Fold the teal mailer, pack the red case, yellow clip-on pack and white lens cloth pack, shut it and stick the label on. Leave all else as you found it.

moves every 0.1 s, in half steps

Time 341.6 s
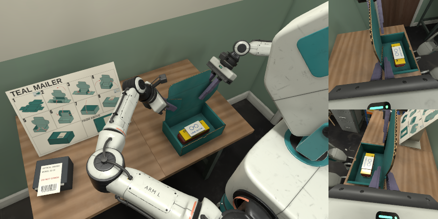C551 R547684418445577467449500586024e656624421 L519684401556577532550500414008e472627305

hold
hold
R521498513503500494500
R556496533509500483500
R579494546513500476500
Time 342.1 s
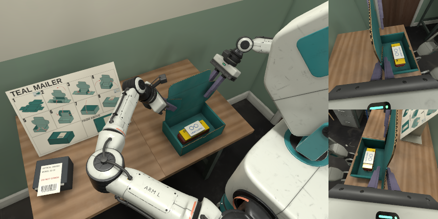C551 R555683423451582471449500586023e658623420 L519684401556577532550500414008e472627305

R586492550515500475500e526474489
R588492552516500474500
R588492552515500472500
R571494548513502473540
R540496545512500480540
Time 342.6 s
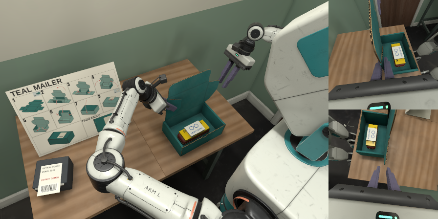C551 R576681437472594484450500587023e664618417 L519684401556577532550500414008e472627305

R502500551509500486540
R467504561504500490540e429486524
R445506544503500494524e426488521
R438508498e442492514
R454506461500500503500
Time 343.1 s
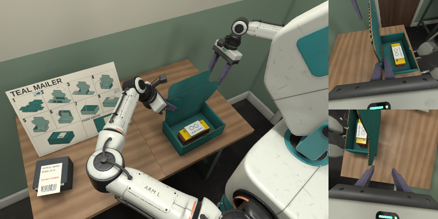C551 R565682444478596486450500586066e649615422 L519684401556577532550500414008e472627305

R489502442496500510500
R507502438490500518500
R502502438485500525500
R485504440484500526500
R472504444484500526500
